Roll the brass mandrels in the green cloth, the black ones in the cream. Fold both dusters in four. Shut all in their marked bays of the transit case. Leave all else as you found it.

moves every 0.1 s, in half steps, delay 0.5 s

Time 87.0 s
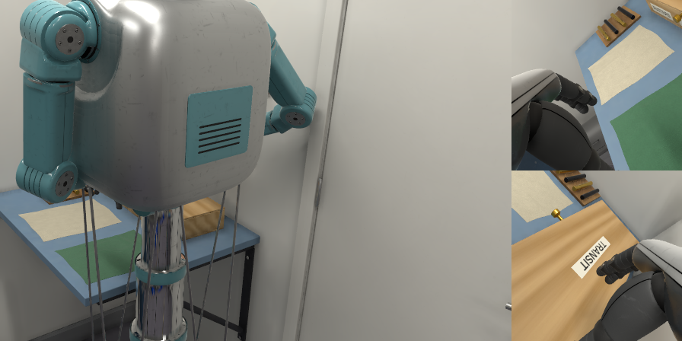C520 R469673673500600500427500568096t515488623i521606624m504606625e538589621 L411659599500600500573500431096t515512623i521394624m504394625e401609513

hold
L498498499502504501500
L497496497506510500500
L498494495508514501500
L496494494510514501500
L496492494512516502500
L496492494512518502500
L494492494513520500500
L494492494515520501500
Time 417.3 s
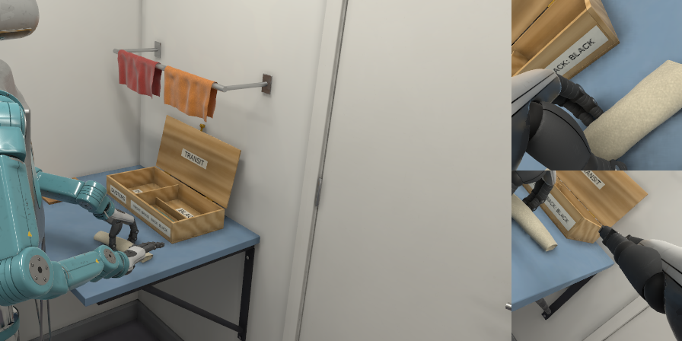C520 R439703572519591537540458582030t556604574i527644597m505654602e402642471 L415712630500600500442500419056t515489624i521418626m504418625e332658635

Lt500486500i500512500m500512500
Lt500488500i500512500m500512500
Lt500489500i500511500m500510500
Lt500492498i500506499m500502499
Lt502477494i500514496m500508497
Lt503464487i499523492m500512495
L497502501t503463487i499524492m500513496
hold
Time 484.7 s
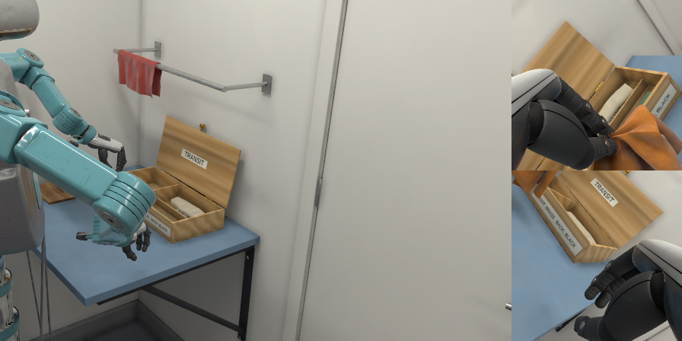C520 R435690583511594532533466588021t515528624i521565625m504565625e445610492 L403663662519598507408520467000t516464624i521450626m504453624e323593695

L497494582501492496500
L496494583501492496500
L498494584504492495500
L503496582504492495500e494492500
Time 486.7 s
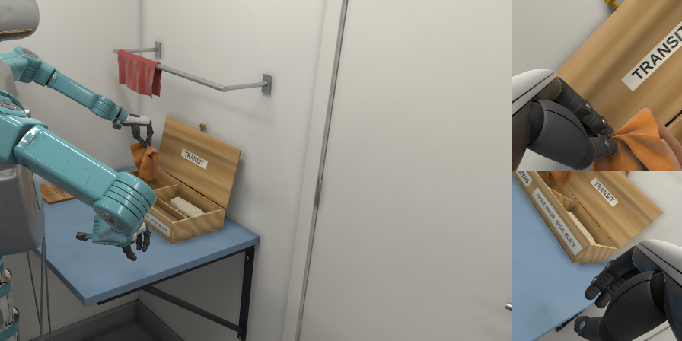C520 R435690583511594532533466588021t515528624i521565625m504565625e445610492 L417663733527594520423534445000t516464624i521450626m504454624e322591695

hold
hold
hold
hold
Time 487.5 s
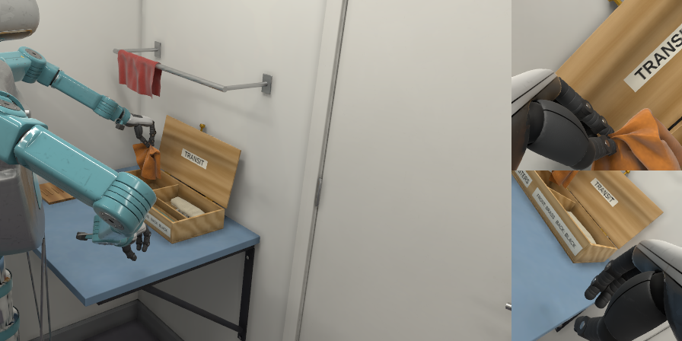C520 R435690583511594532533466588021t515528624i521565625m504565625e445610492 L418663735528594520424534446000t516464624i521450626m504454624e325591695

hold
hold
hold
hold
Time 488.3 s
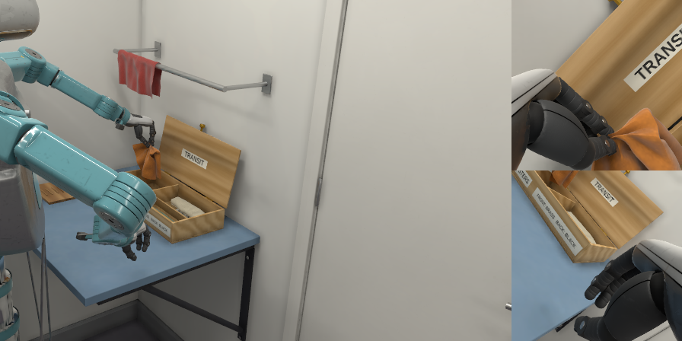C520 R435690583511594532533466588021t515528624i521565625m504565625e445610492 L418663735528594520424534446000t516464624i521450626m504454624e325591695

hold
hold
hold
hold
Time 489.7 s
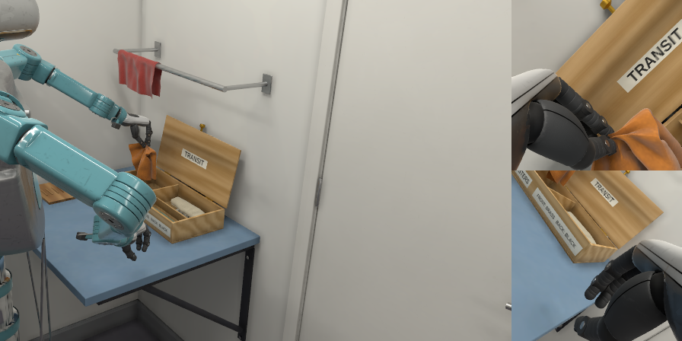C520 R435690583511594532533466588021t515528624i521565625m504565625e445610492 L415661728526595519423532445000t516464624i521450626m504454624e321590696

L476498434496500505500
L478500431494500504500e492492499
L481504428494500506500e500494500
L483506426495500507500
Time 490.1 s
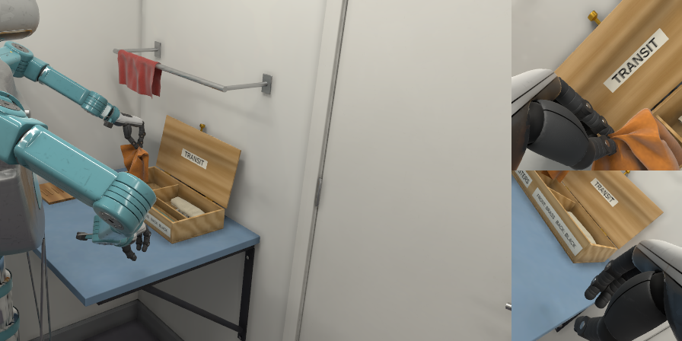C520 R435690583511594532533466588021t515528624i521565625m504565625e445610492 L410659716522596516422527444000t516464624i521450626m504454624e315588695

L482510424495498507500
L484508424495498507500
L484512424495500507500
L483514426496500505500
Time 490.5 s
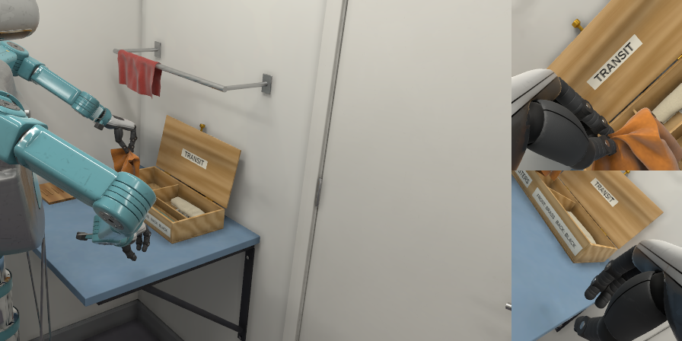C520 R435690583511594532533466588021t515528624i521565625m504565625e445610492 L405659701519597513421523443000t516464624i521450626m504454624e312587695

L483514426496500505500e534508501
L482514430495500507500e538504501
L481516434495498507500
L481518438495498507500
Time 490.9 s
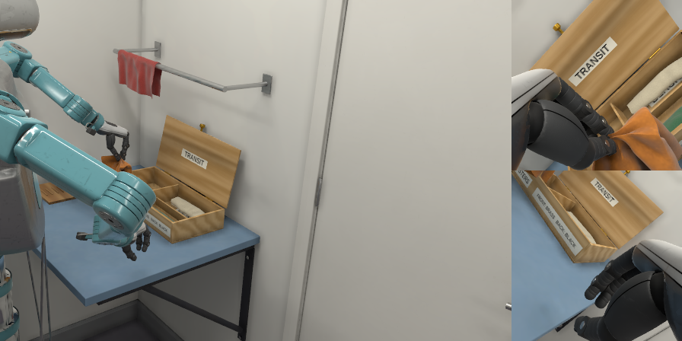C520 R435690583511594532533466588021t515528624i521565625m504565625e445610492 L401661685514599510421517441000t516464624i521450626m504454624e314588695

L480522442495498507500
L481524447494498506500
L481528451494498506500
L482530455495498507500
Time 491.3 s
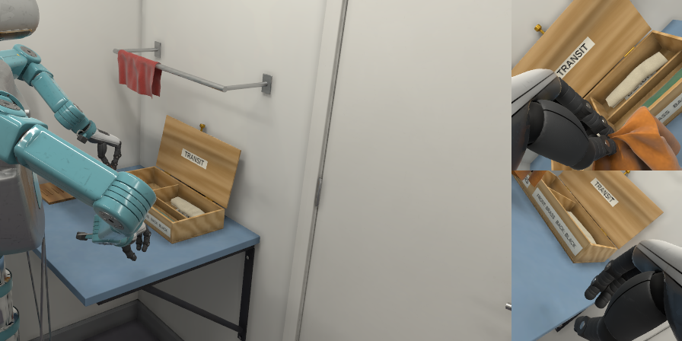C520 R435690583511594532533466588021t515528624i521565625m504565625e445610492 L397664669510599507420512441000t516464624i521450626m504454624e321590695

L483530458495498507500e537522490
L485526463496498505500e533520490
L487524470496498505500e525520490
L491514482
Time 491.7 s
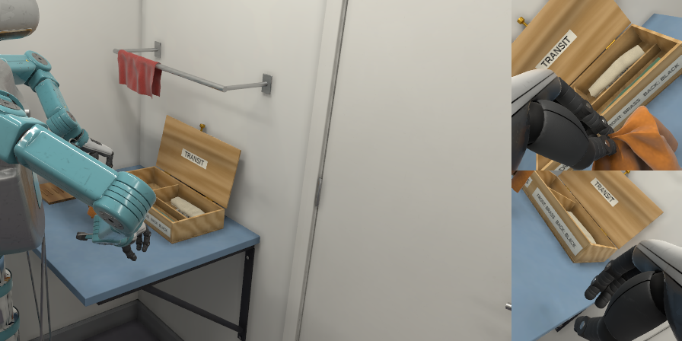C520 R435690583511594532533466588021t515528624i521565625m504565625e445610492 L393669657505600503421506439000t516464624i521450626m504454624e329594694

hold
L500500500
hold
hold
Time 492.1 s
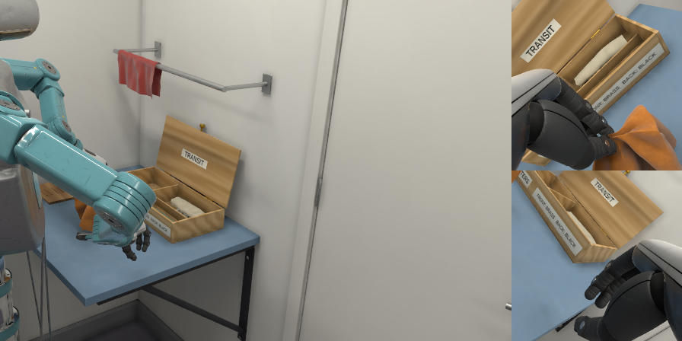C520 R435690583511594532533466588021t515528624i521565625m504565625e445610492 L389675648501600500422501438000t516464624i521450625m504454624e336599692

hold
hold
hold
L500508500
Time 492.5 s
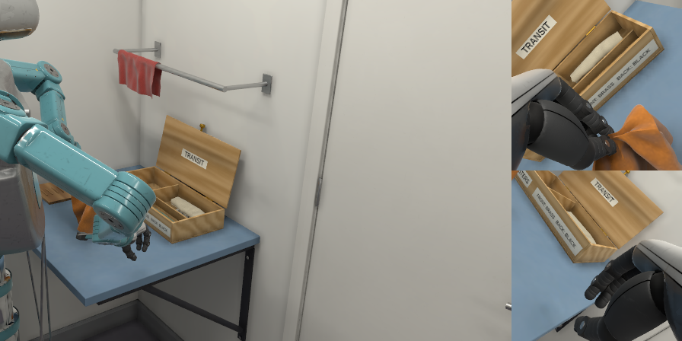C520 R435690583511594532533466588021t515528624i521565625m504565625e445610492 L389676646500600500422500437000t516464624i521450625m504454624e338601692

L502518501
L503522503
L503524503
L505524504
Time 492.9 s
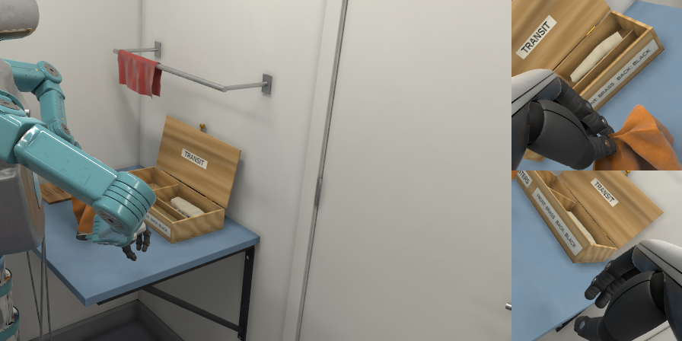C520 R435690583511594532533466588021t515528624i521565625m504565625e445610492 L389676646500600500422500437000t516464624i521450625m504454624e338601692

L506524506
L508524507
L511524510e508504496
L514524514
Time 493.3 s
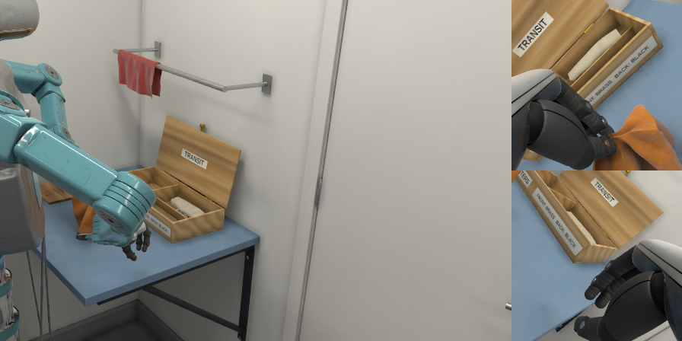C520 R435690583511594532533466588021t515528624i521565625m504565625e445610492 L389680647500600500422500437000t516464624i521450625m504454624e338603691

L516522514
L518524515
L519524517
L519526517499500502500
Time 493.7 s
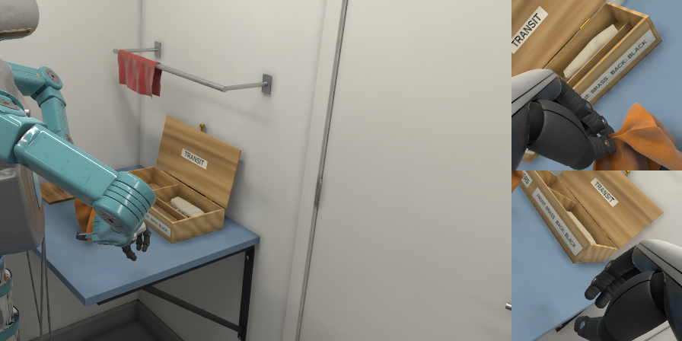C520 R435690583511594532533466588021t515528624i521565625m504565625e445610492 L391685648500600500422500437000t516464624i521450625m504454624e339605690

L519526517
L519524517497500501500
L519524517497500503500
L519526517497500503500e515502495
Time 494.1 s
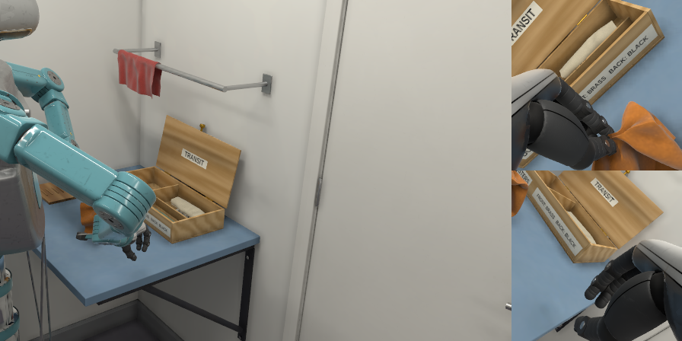C520 R435690583511594532533466588021t515528624i521565625m504565625e445610492 L394690651500600500422500437000t516464624i521450625m504454624e340606690

L519526517497500503500e517500495
L519524517497500503500
L519522517497500503500
L519522517497500503500
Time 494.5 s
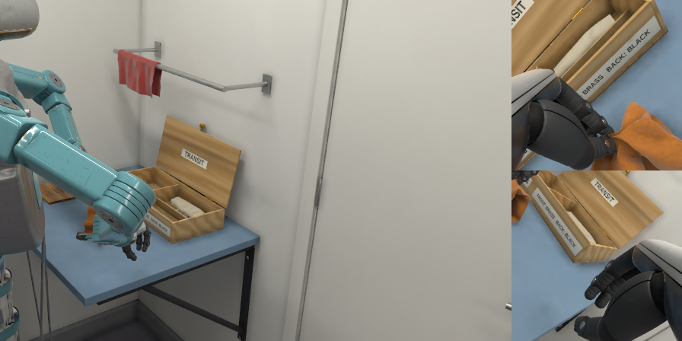C520 R435690583511594532533466588021t515528624i521565625m504565625e445610492 L399696655498600498422498437000t516463624i521450625m504454624e341608689

L519520517497500503500
L519518517
L519518517499500504500
L517516517499500504500
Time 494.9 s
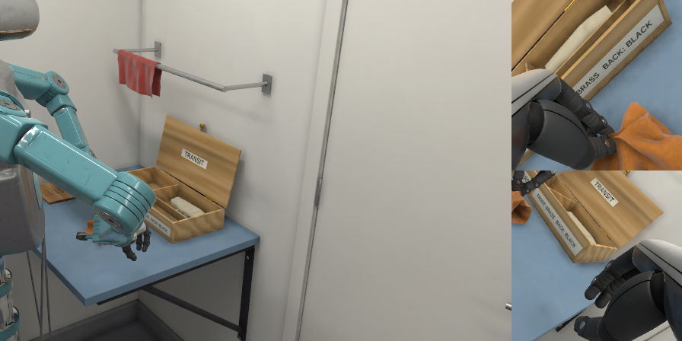C520 R435690583511594532533466588021t515528624i521565625m504565625e445610492 L403702659495600496422494438000t516463624i521450625m504454624e344608688

L520512516497500503500
L518510515497500503500
L518506515
L516504514499500502500e515494495
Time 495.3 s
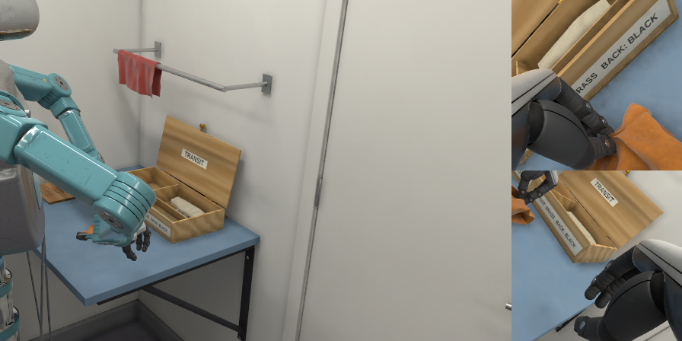C520 R435690583511594532533466588021t515528624i521565625m504565625e445610492 L407706663493600494422491438000t516463624i521450625m504454624e347609687

L514504514497500501500
hold
hold
L500500500
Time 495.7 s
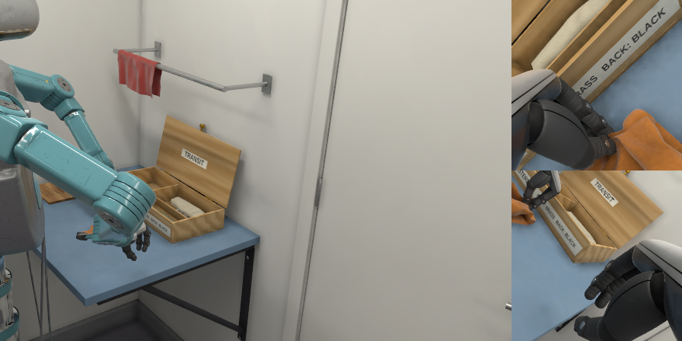C520 R435690583511594532533466588021t515528624i521565625m504565625e445610492 L411709666490599492422488438000t516463624i521450625m504454624e349610685

hold
Lt504463481m501510494
L498500499t503472488i497518491m501504497
L497498497t500490497i499501498m500492500
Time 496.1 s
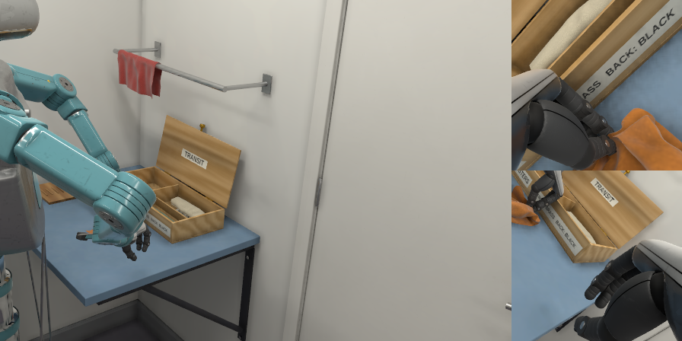C520 R435690583511594532533466588021t515528624i521565625m504565625e445610492 L413709668490599491423486438000t516463624i521450625m504454624e351609684

L497498497t499504500i499489500m499484501
L497496497t499507501i499484501m499485501
Lt499511501i499487499m500487501
L500498500499500502500t500506501i500494500m500495501
L500500500t500502500i500500499m500499500
Li500502500
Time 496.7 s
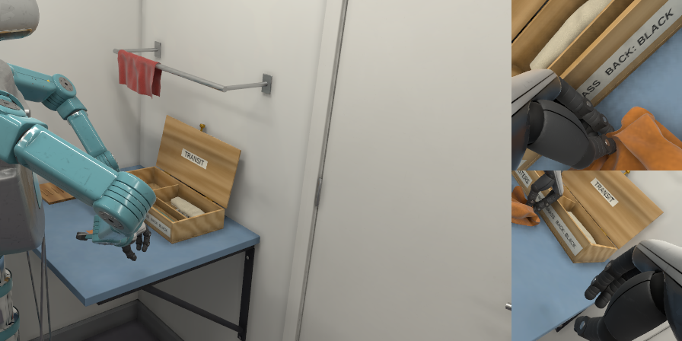C520 R435690583511594532533466588021t515528624i521565625m504565625e445610492 L413709668490599491423486438000t516462624i522448626m505450624e351609684

hold
Li500501500
L500496500
L500484500
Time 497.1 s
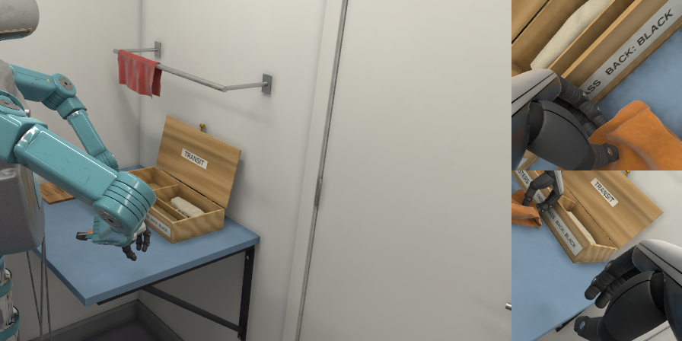C520 R435690583511594532533466588021t515528624i521565625m504565625e445610492 L412708667489599491423486438020t515470625i521435625m504435625e351609685

L500472500
L500466500
L500464500503502499500
L498464499504506495500e487478512
L493462502507510492500e482476515
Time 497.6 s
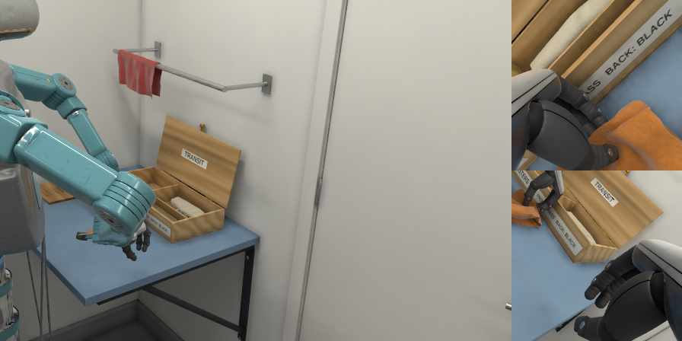C520 R435690583511594532533466588021t515528624i521565625m504565625e445610492 L412708667489599491423486438018t515470624i521437625m504436625e351609685

L489462500508512488500
L486464504508514488500
L483472505507518492500
L483480507504520495500
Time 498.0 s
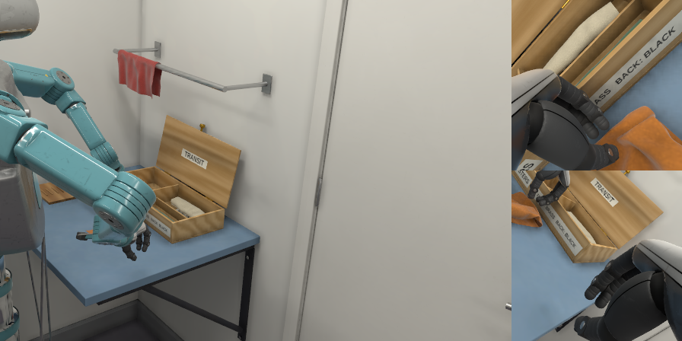C520 R435690583511594532533466588021t515528624i521565625m504565625e445610492 L412700667490599492422487439018t515470624i521437625m504436625e349605687

L483484507501522496500
L482486509500524500500
L479486512500526500500e459492509
L479486512500526500500e454492509
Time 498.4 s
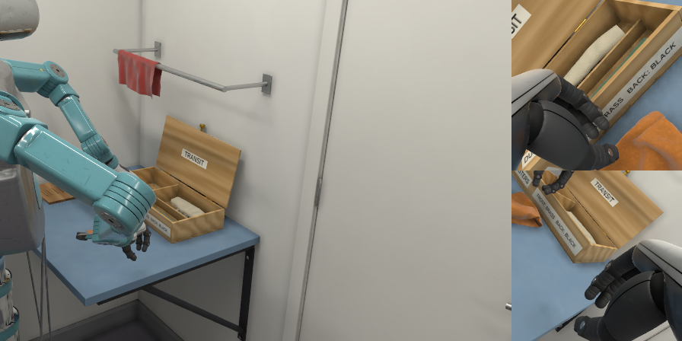C520 R435690583511594532533466588021t515528624i521565625m504565625e445610492 L410692668498600499416497447018t515470624i521437625m504436625e344601690

L478488514500524500500e455492507
L478490515498524499500e458490506
L475490517498526499500e460486505
L474490519499526502500e458486504
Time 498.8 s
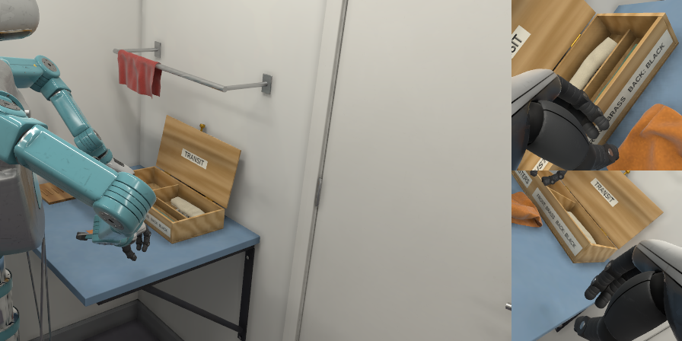C520 R435690583511594532533466588021t515528624i521565625m504565625e445610492 L406689670499600501408499462018t515470624i521437625m504436625e336597693

L474492519499524502500e463490502
L474494519500522500500e468488501
L473496518500522500500e470488500
L473496518499522502500e477484500
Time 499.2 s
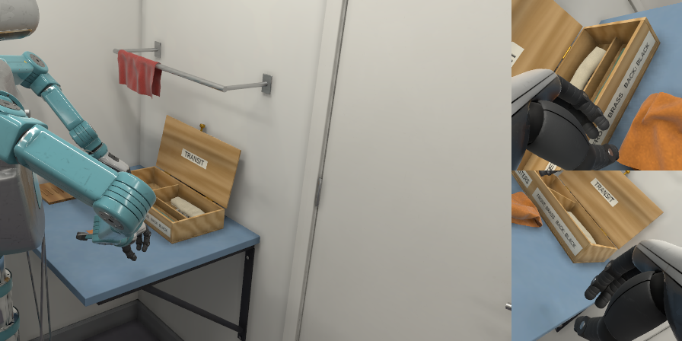C520 R435690583511594532533466588021t515528624i521565625m504565625e445610492 L401686673500600500402500480018t515470624i521437625m504436625e326595695

L474496520500520500500e483482500
L474498519500520500500e483482500
L475498517499518502500e496478501
L477498517499518502500e502476501
